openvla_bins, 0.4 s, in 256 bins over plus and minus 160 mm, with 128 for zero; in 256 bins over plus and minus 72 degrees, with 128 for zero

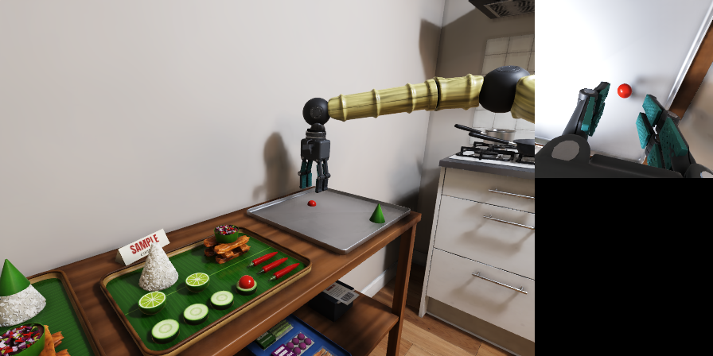R 151 20 966, 0 97 26, -69 -19 70, 52. Camera 1195, 0 -97 -26

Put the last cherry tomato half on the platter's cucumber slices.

128 154 136 128 128 128 96
